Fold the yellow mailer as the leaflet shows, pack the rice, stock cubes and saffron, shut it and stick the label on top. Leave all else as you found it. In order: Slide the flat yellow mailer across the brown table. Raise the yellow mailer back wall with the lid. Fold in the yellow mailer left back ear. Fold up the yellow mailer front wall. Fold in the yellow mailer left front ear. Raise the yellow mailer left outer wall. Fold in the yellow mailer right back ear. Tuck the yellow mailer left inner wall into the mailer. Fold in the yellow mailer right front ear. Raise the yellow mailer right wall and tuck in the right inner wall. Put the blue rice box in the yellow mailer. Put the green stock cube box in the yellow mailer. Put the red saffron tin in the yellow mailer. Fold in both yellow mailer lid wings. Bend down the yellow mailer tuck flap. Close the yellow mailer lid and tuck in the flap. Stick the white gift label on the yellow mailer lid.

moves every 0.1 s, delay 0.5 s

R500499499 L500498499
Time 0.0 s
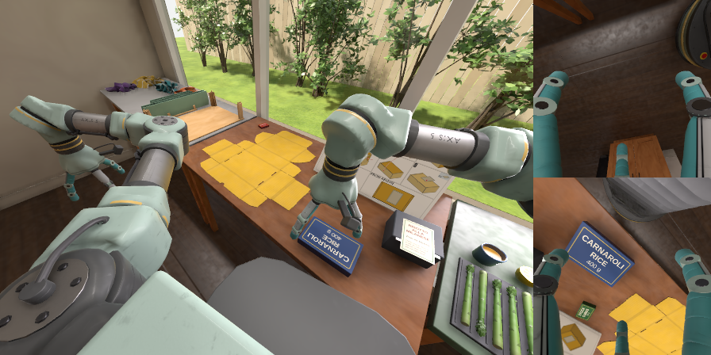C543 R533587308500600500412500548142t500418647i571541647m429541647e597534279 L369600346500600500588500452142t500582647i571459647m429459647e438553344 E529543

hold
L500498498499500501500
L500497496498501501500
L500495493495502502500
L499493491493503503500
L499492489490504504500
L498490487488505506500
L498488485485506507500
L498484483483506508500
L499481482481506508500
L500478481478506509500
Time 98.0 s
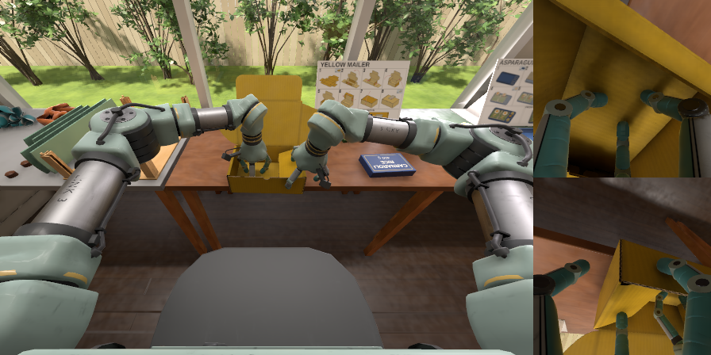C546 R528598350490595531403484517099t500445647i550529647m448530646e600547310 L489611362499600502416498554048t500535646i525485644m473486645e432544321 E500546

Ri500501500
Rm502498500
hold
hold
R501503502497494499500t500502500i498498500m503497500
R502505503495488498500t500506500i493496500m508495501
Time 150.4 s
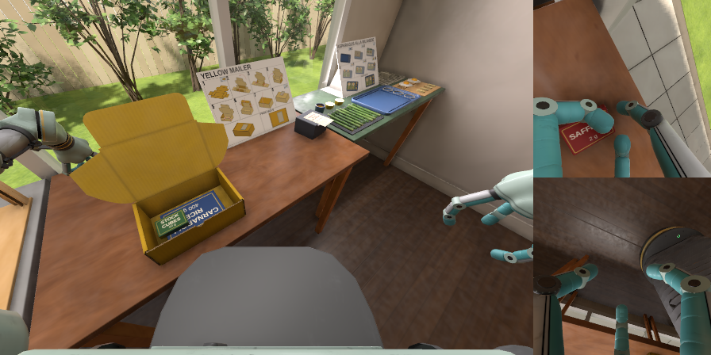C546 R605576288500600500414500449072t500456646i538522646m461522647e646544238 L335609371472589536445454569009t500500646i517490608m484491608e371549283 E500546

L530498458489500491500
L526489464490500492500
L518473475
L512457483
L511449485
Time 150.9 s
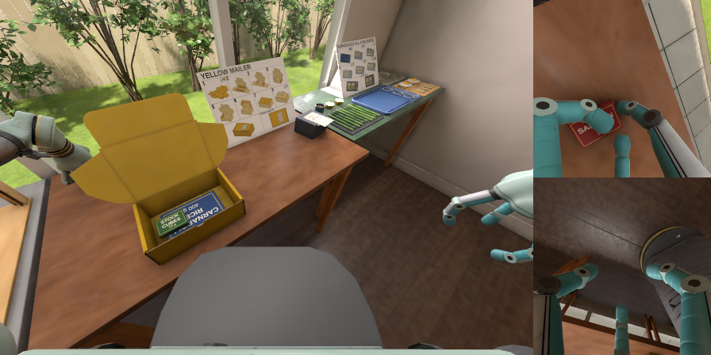C546 R605576288500600500414500449072t500456646i538522646m461522647e646544238 L343609360477593529442463573010t500500646i517490608m484491608e366547274 E500546

L513448482
L515448479
L513457481
L509472487
hold
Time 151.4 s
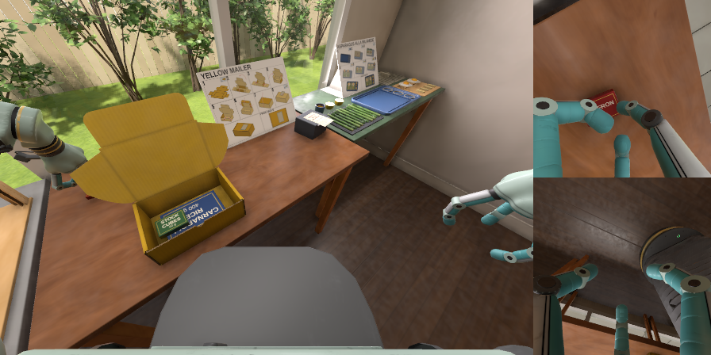C546 R605576288500600500414500449072t500456646i538522646m461522647e646544238 L352599348485597519440475576010t500500646i517490608m484491608e362542266 E500546

hold
hold
hold
Li500500501m500500501
Lt500512504i503499511m497498511
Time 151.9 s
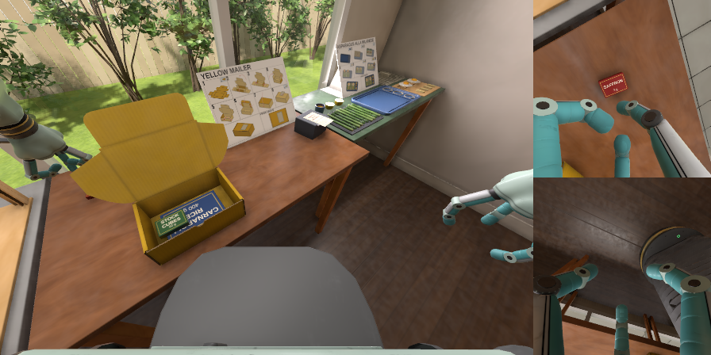C546 R605576288500600500414500449072t500456646i538522646m461522647e646544238 L357584342485597519439475576010t500500646i517490608m484491608e360538261 E500546

Lt500538509i517490531m482490531
Lt500560506i540477538m460477538
Lt500564497i548472526m451472526
Lt500543493i535480509m465480509
Lt500525492i520489499m480488499
Lt500511496
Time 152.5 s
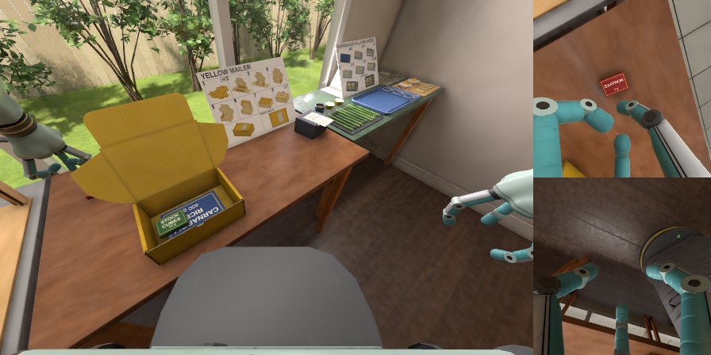C546 R605576288500600500414500449072t500456646i538522646m461522647e646544238 L357584342485597519439476576016t500506649i518489614m482490615e361538261 E500546

hold
L500498500499501500500t500496500i496502500m504502500
L498492501496504498500t500485500i489506500m510506500
L496486503492508495500t500487500
L494485504489511493500t500491499i491505499m509505499
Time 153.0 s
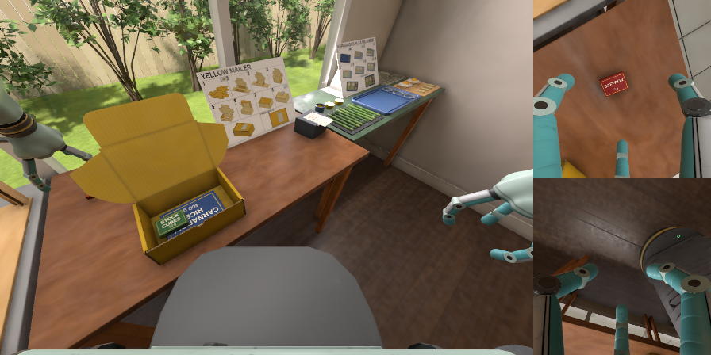C546 R605576288500600500414500449072t500456646i538522646m461522647e646544238 L357584342485597519439476576142t500579648i569460647m431460647e361538261 E500546

L494490505488512492500t500495499i491505499m509505499
L495501504488512492500t500496500i490506500m509506500
L497510502489511492500t500495500i489506500m510506500
L499512500492508495500t500494500i489506500m511506500
Lt500492500i489506500m510506500
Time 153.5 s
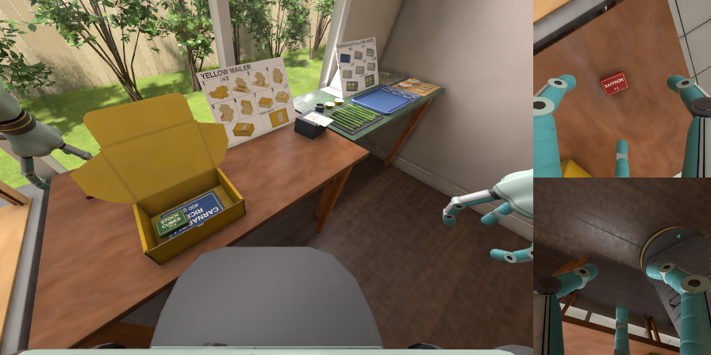C546 R605576288500600500414500449072t500456646i538522646m461522647e646544238 L356582342488598515443481580123t500568647i561465647m439465647e363535265 E500546

Lt500492500i495503500m510505500
Lt500492500i496503500m504503500
Lt500492500i497502500m504502500
Lt500492500
Lt500499500i494503500m506504500
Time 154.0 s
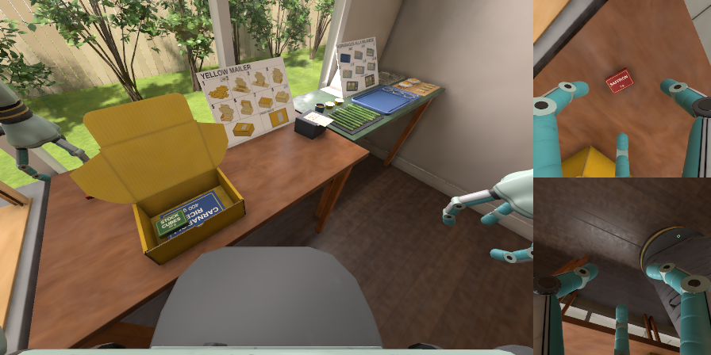C546 R605576288500600500414500449072t500456646i538522646m461522647e646544238 L355584343500600500455500589095t500560647i546474646m453473647e367533274 E500546

Lt500490498i483510496m517510496
L499499499t500497500i497502500m503502500
Li504497500m496497500
Li509495502
hold
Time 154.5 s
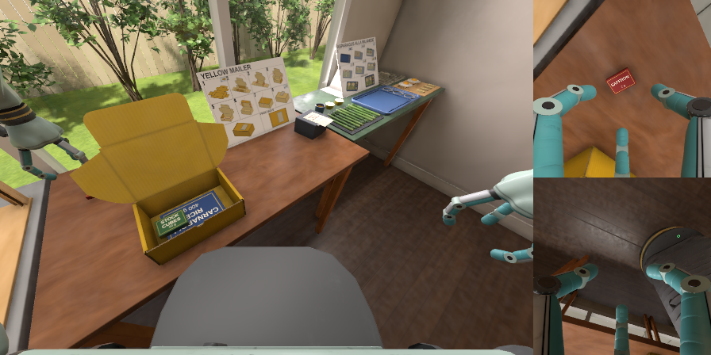C546 R605576288500600500414500449072t500456646i538522646m461522647e646544238 L355584343500600500455500589077t500548647i539477646m461477647e367533274 E500546

hold
hold
L500518498
L500537498
L500555497
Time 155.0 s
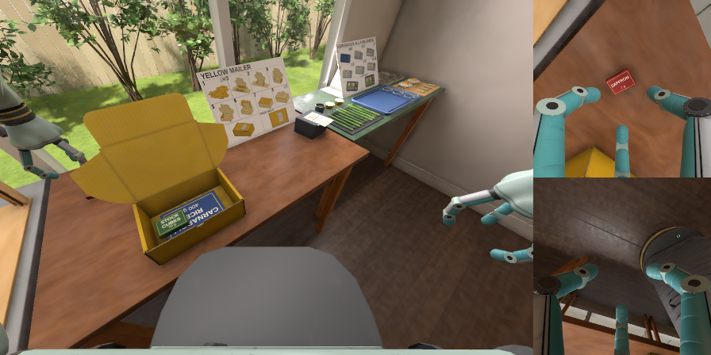C546 R605576288500600500414500449072t500456646i538522646m461522647e646544238 L354584343500600500455500589071t500545647i537479646m463478646e367533274 E500546

L500558498t500496500i497501500m503502501
L500550499t500493499i491505498m508505499
L500539499t500497500i497501500m502502500
L500523499t500492499i490506498m510506498
Lt500501501i503499501m498499501
L501502499
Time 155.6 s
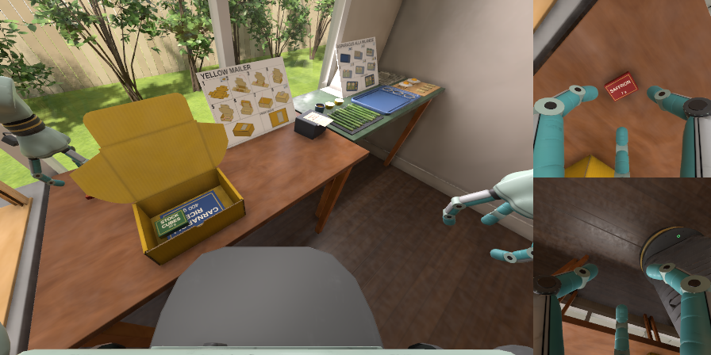C546 R605576288500600500414500449072t500456646i538522646m461522647e646544238 L354596343500600499455500589072t500545647i538478647m462478646e366540274 E500546

Lt500497500i498501501m502501501
Lt500488500i490505500m510506500
L500499499500499500500
Lt500492500i493504500m507504500
Lt500491496i487508494m514507494
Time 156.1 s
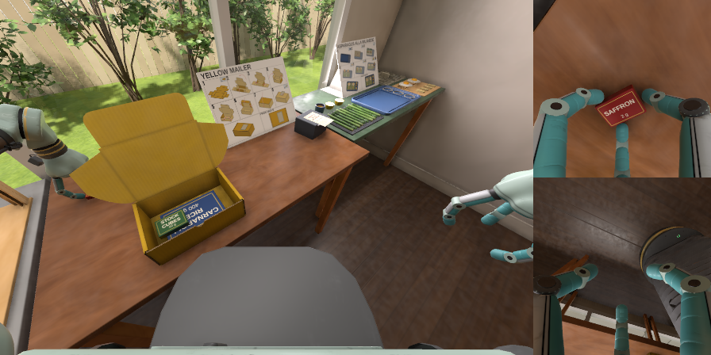C546 R605576288500600500414500449072t500456646i538522646m461522647e646544238 L354609343500600500455500589058t500538646i531482646m469482646e366545273 E500546

Lt500480490i473515485m527515485
L500497499t500473485i464520476m536520476
L500489499t500478488i464516478m535517477
L500477499t500484492i465512480m536514478
L501463499t500491497i463508480m537510479
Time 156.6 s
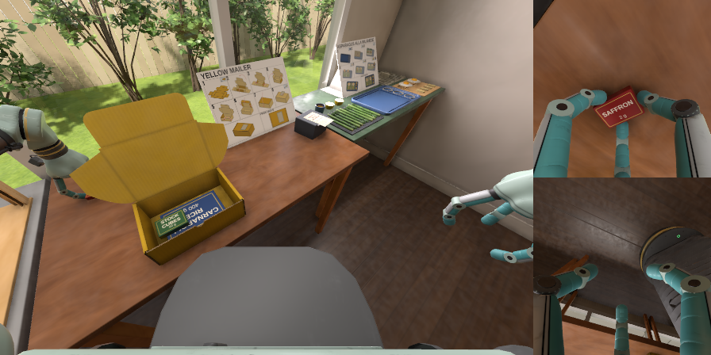C546 R605576288500600500414500449072t500456646i538522646m461522647e646544238 L354609343500600500454500589046t500530647i527484647m473485647e366545273 E500546

L501451499t500497500i462508479m538508479
L501444499i461507478m539507478
L500444499
L500459499i461506478m539506478
Lt500497499i462505479m538505479
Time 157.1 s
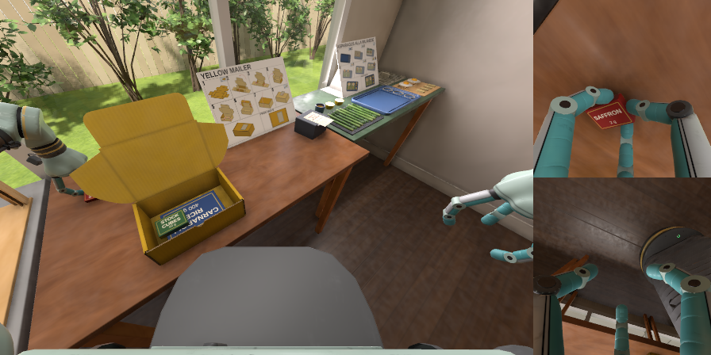C546 R605576288500600500414500449072t500456646i538522646m461522647e646544238 L354606343500600500454500589028t500513638i526493644m474494644e366543273 E500546

L501491499t500498499m538504479
Lt500499500i462505480m538503480
hold
Lt500499500i462505479m539503479
Lt500501500i461505478m540502479
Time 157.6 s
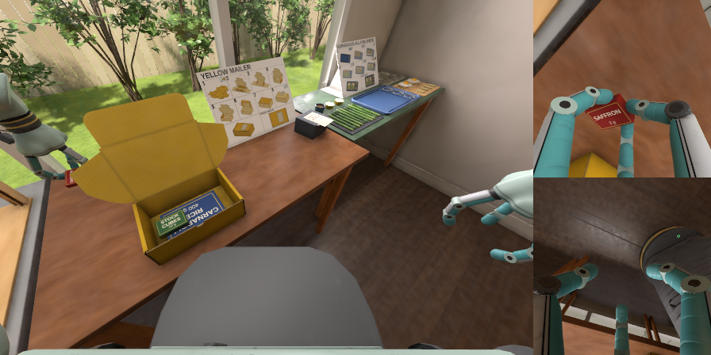C546 R605576288500600500414500449072t500456646i538522646m461522647e646544238 L354586343500600500454500589028t500514640i525493644m474494644e367535274 E500546

L501496498
L504483491t500501500i461504478m540501479
L509469480t500489494i467513481m533511482
L517469464500499500500
L524478449500498500500m533511481
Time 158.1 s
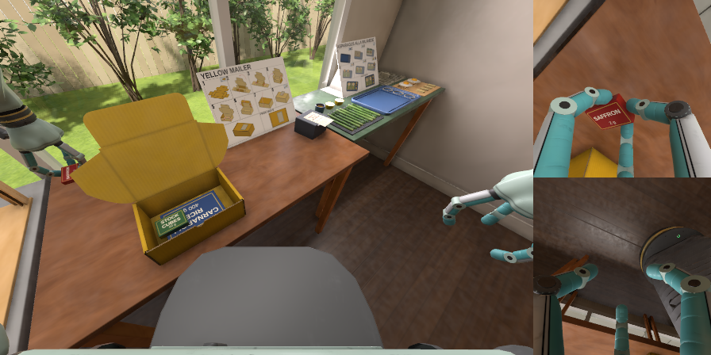C546 R605576288500600500414500449072t500456646i538522646m461522647e646544238 L354586343500600500454500589029t500515641i525491644m475493644e367534274 E500546

L528491440t500493496i466511480m534509481
L530497436500498499500t500495497i465509480
L531499436500498499500t500496498i465508481m534507482
L533499437499498499500
L536499439499498500500i465507481
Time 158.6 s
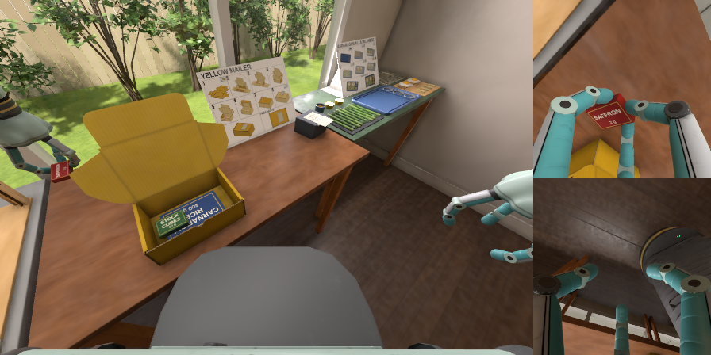C546 R605576288500600500414500449072t500456646i538522646m461522647e646544238 L359577334500600500454500589026t500511639i526494644m475496643e363532265 E500546

L539499441499498500500
L541499442499498499500m534506482
L542499443499497499500
L545499446
L549499453499498500500
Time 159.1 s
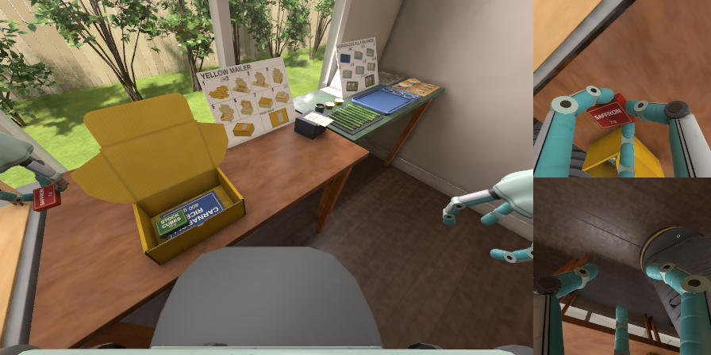C546 R605576288500600500414500449072t500456646i538522646m461522647e646543238 L371577309500600501451499587027t500512639i526494644m475496644e356540244 E500546

L555498474499498500500
L560498496m535505482
L562498517499498499500e508459549
L562499528499498499500e514453559
L561499534500497498500t500495497e521454564
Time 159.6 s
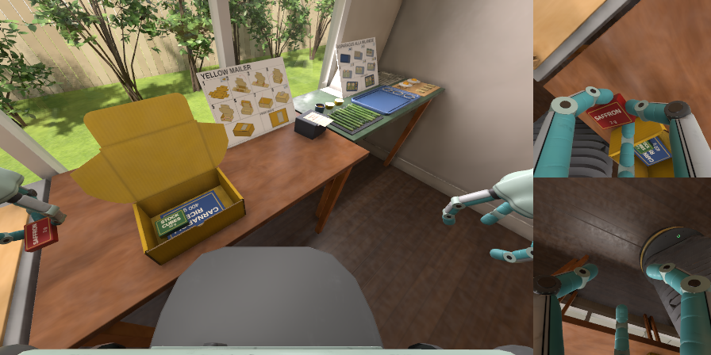C546 R605576288500600500414500449072t500456646i538522646m461522647e646543238 L387577290500600501449499586027t500513640i526493644m474496644e355546234 E500546

L561499536500497498500e527460568
L561499537e532466569
L561499537500498499500t500495498i465508480m535506481
L561499537500498499500i464509479m536506480
L562499538500498499500t500494497
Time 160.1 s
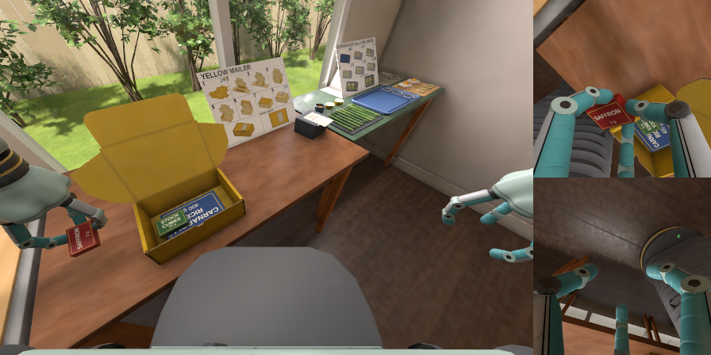C546 R605576289500600500414500449072t500456646i538522646m461522647e646543238 L410577291499600500447499585028t500513640i526493644m475495644e357537246 E500546

L561500538500498499500
L560501536500498499500
L555509533t500494497i464508479
L547519528501499499500t500495497
L531533518501499499500
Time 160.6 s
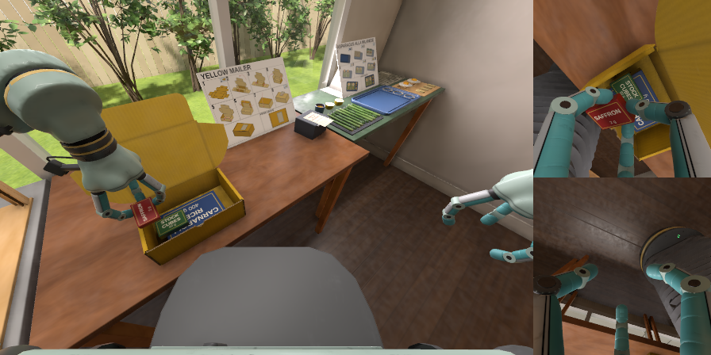C546 R605576288500600500414500449072t500456646i538522646m461522647e646544238 L433577305499600500444500583028t500514640i526493644m475495644e369523273 E500546

L515542509
L504548502i463509479m537505480e502526511
L499548499i463509478m537505479e500527508
L499539499t500495498
L499529498t500496498i473511485m530508484
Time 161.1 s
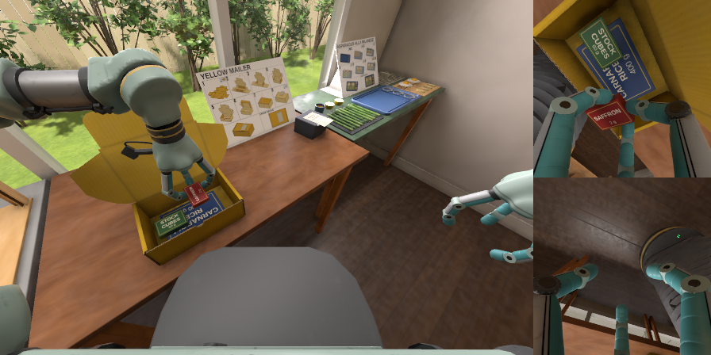C546 R605576288500600500414500449072t500456646i538522646m461522647e645544238 L457582320499600499442500582028t500514640i525492644m475495644e390521298 E500546

L500516499t500499500i489503497m511502497
Lt500501500i500499500m500499500
L499501499t500502499i501497500m498499500
Lt500502500i501497500m497498500
Lt500504500i502497500m497498500
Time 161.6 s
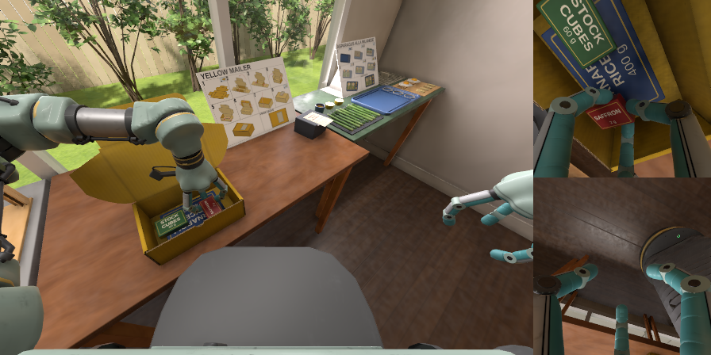C546 R605576288500600500414500449072t500456646i538522646m461522647e646544238 L458599321500600500442500581029t500514640i526493644m475495644e391531302 E500546

Lt500516504i508491501m491491501
Lt500518505i507490501m493489502
Lt500516505i504492501m496490502
Lt500509503
Lt500505502m501497501
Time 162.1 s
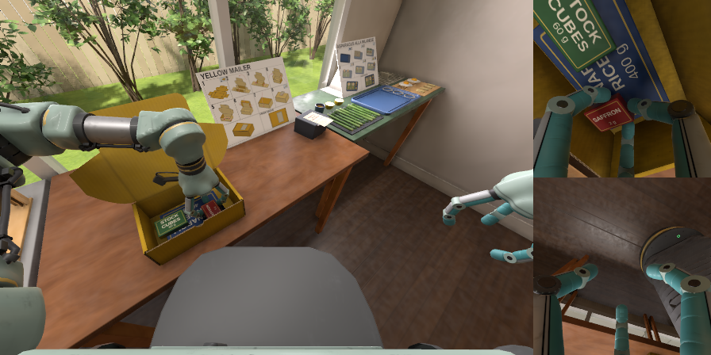C546 R605576288500600500414500449072t500456646i538522646m461522647e645544238 L458601321500600500442500581035t500517640i529491645m471494644e391532302 E500546

hold
Lt500502500m500499500
hold
hold
hold
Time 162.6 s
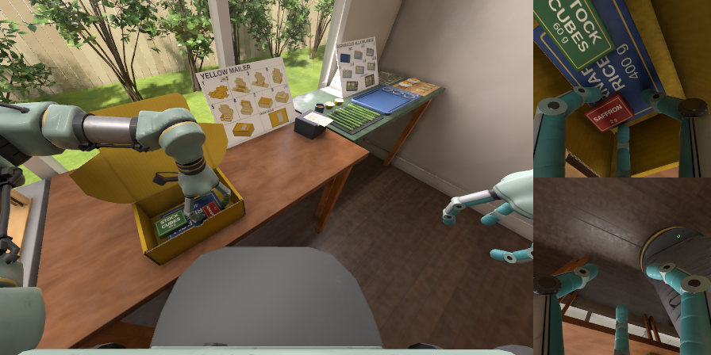C546 R605576288500600500414500449072t500456646i538522646m461522647e645544238 L458601321500600500442500581062t500539647i534481646m466481647e391532302 E500546

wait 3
L499499500
hold
hold
L499499499
hold
hold
R492496502500492500500t500508500i493496500m508496500 L499477499t500492500i493503500m508504500
R484493506500484500500t500512500i490494500m511494500 L499457499500501500500t500488500i490505500m511506500
R478491509500476500500t500512500i490494500m511494500 L499448500500507500500t500488500i490505500m511506500
R476490510500474500500t500512500i490494500m511494500 L499457499500514500500t500490500i490505500m509505500
R475490509500474500500t500510500i490494500m510494500 L499469498500520500500t500493498i492505498m509505497
R475490510500474500500t500507498i491495497m510495497 L499475499500523500500t500498500i499501500m503501500
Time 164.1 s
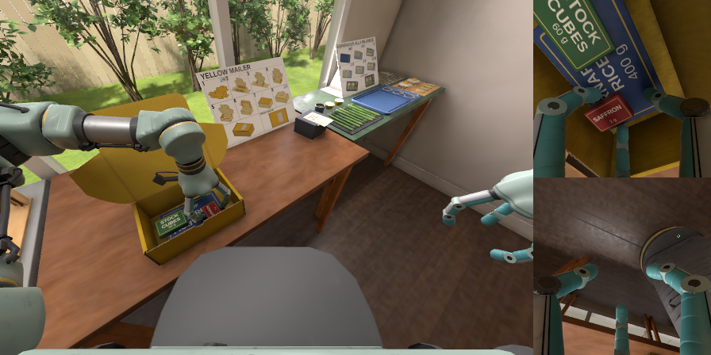C546 R605576288500600500414500449072t500456646i538522646m461522647e645543238 L458601321500600500442500581063t500540647i534481646m466481647e391532302 E500546

R475490510500474500500t500502500i498499500m503498500 L498477499500524500500t500495499i495503498m506503498
R476490510500474500500t500504499i495497498m506496498 L498478498500525500500t500487495i485509493m516509493
R476490510500474501500t500514495i484491493m517490492 L497478497500525499500t500498499i497501499m503502499
R476490509500474501500t500501500i498499500m503499499 L496479496500525499500t500504502i504498503m495497503
R476491510500473501500t500508497i490494496m510495495 L494479495500524500500m490494505
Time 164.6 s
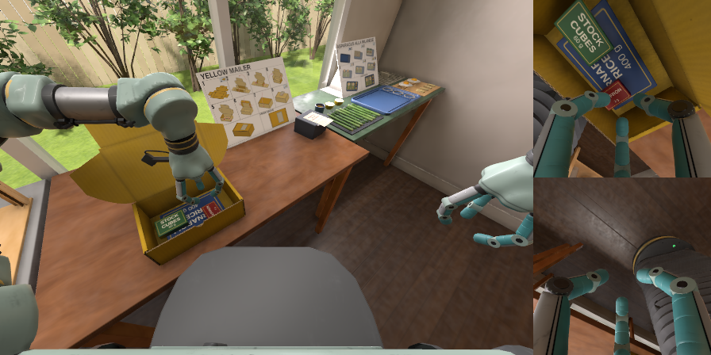C546 R596573292500600500434500425036t500475646i523514647m477513647e644537248 L458585321500600500454500589030t500523646i520488645m480489646e391521299 E500546

R475491510501474500500t500493504i508505505m490506505 L493479494500524500500
R475491510500474500500 L492480494500524500500
R476490510500474500500t500493503 L491481493500524500500
R476490510500474500500i504502501 L490482492500524500500
R476490510500474500500e486483522 L489483491500525500500
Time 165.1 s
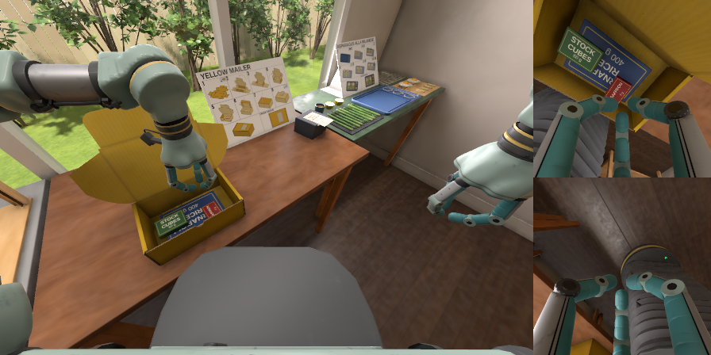C546 R588570296500600500462500408011t500484643i512507642m490506642e641532256 L457577320500600500484500599019t500519645i515491644m486492644e391517296 E500546

R476490510501474501500 L489483490500525500500
R476490510500474501500 L488484489500525500500
R476490510500474501500 L488484489500524500500
R476490510500474500500 L487485489500524500500
R476491509500474500500 L487485489500524500500
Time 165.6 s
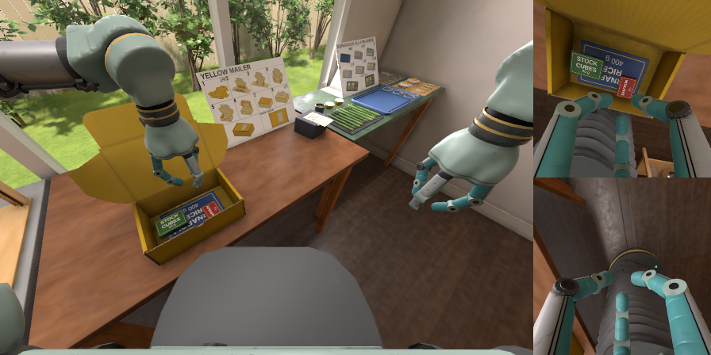C546 R579566300500600500498500400029t500477647i519512647m481511647e636526266 L454570318500600500517500598030t500523647i520489647m480488647e389512292 E500546

R476491509500474500500 L487485489500525500500
R476491509500473500500 L487485489500525500500
R476490510501473500500 L488486489500523500500e493493486
R476490510501474500500 L491490492500516500500e495494489
R477491510500475501500 L495494495500509500500
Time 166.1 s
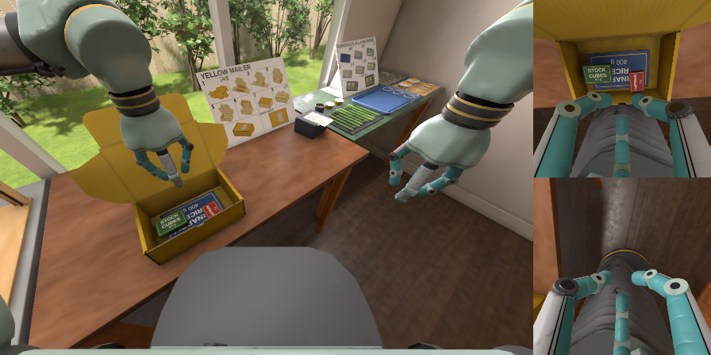C546 R569563305500600500534500406030t500477647i520512646m481511647e630520274 L450564314500600500550500587030t500523647i520489647m480488647e386509287 E500546

R484493507500482501500
R491496504
hold
hold
hold
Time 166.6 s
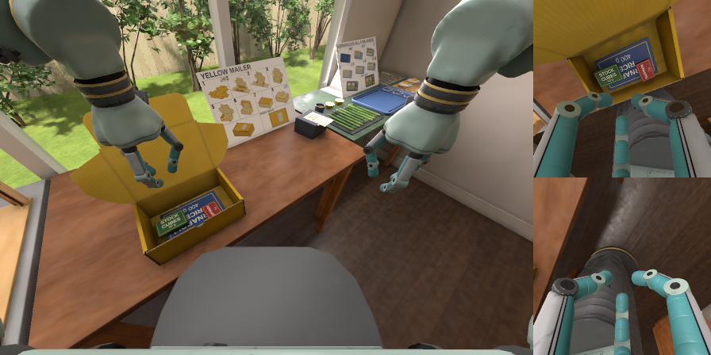C546 R559559309500600500568500427030t500477647i520512646m481511647e621514283 L445558310500600500576500565030t500523647i520489647m480488647e382506280 E500546

hold
hold
hold
B500499507
B500497519
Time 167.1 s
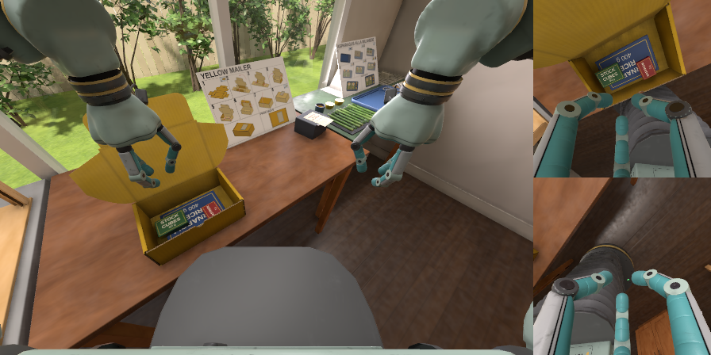C546 R555558311500600500577500436030t500477647i520512646m481511647e619513285 L445558310500600500577500564030t500523647i520489647m480488647e382506280 E500546

B499494534
B499491546
B499489558
B499488568
B499487576
B499486581
B499485583
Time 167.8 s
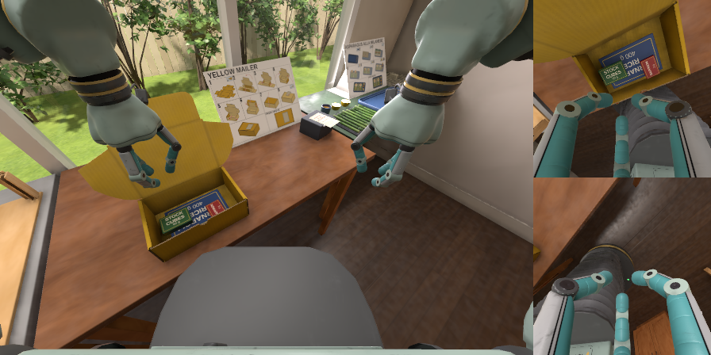C546 R555558311500600500577500436030t500477647i520512646m481511647e619513287 L445558310500600500577500564030t500523647i520489647m480488647e381506277 E500546

B498485583
B499486579
B499487573
B499489564
L500499500 B499490554
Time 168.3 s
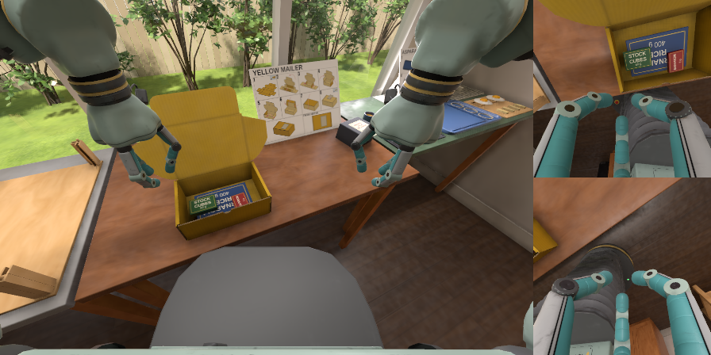C546 R555558311500600500577500436030t500477647i520512646m481511647e618513288 L445558310500600500577500564030t500523647i520489647m480488647e381506276 E500546

B499493542
B499495528
B500498513
hold
R500499499
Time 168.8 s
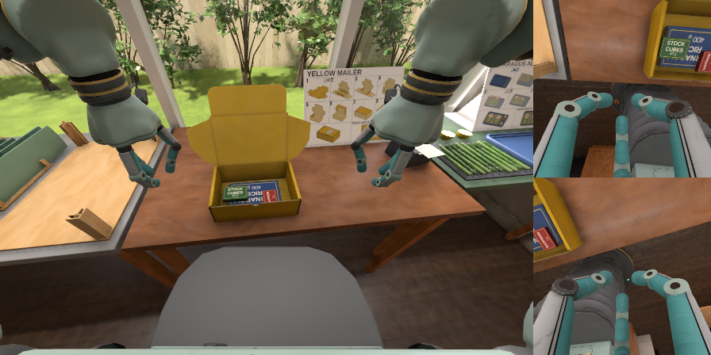C546 R555558311500600500577500436030t500477647i520512646m481511647e618513287 L445558310500600500577500564030t500523647i520489647m480488647e381506278 E500546

hold
hold
hold
hold
hold
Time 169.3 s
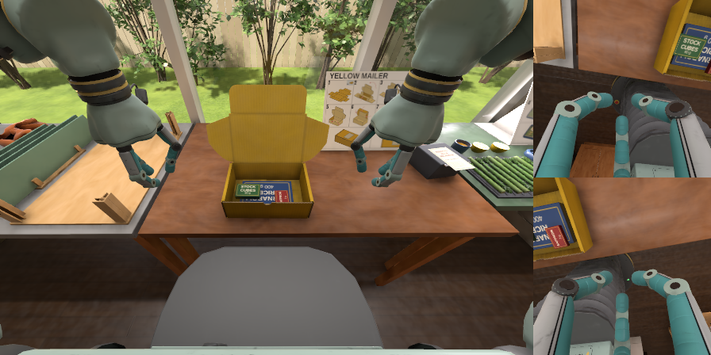C546 R555558311500600500577500436030t500477647i520512646m481511647e619513285 L445558310500600500577500564030t500523647i520489647m480488647e382506280 E500546

R497496519499499504500 L504496519499501496500
R494493538498498508500 L507493539498503492500
R492491556497497512500 L510491557497504488500
R491490562497496513500 L511491563497504487500
R491490563498496513500 L511490564498504487500
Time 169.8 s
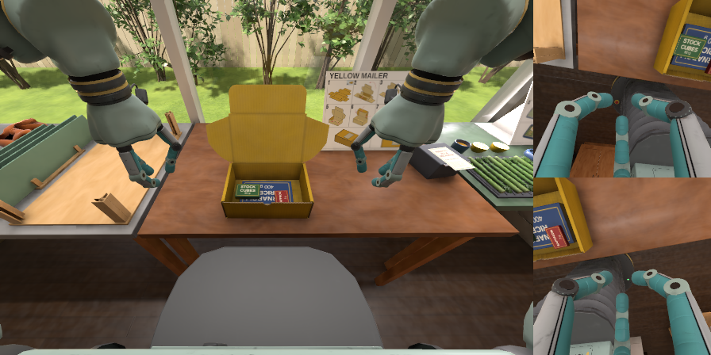C546 R555558311500600500577500436030t500477647i520512646m481511647e619513285 L445558310500600500577500564030t500523647i520489647m480488647e382506280 E500546

R490489561498496513500 L511489563498504487500
R490489561498496513500 L511489562498504487500
R491490562498496513500 L511490562498504486500
R491490562498496513500 L512490563498504486500
R491491560499496513500 L511491562498504487500
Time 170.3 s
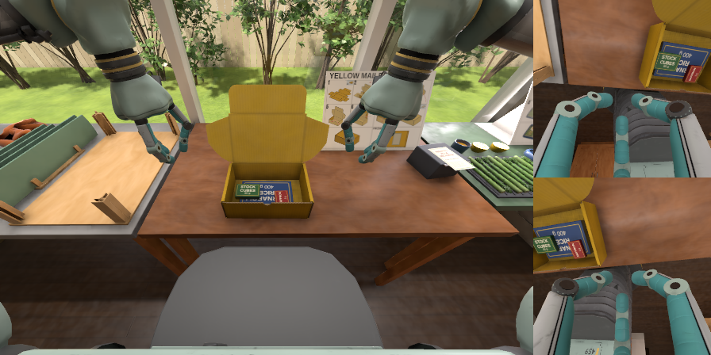C546 R552555330486599495579508439030t500477647i520512646m481511647e614515291 L449555330514599496579492561030t500523647i520489647m480488647e387508287 E500546

R492491552499497512500 L510491553498503489500
R494493542499498510500 L508493543499503491500
R495493535499498508500 L506493535499502492500
R495494529500498506500 L505494529500502493500
R496495519500499504500 L504495520
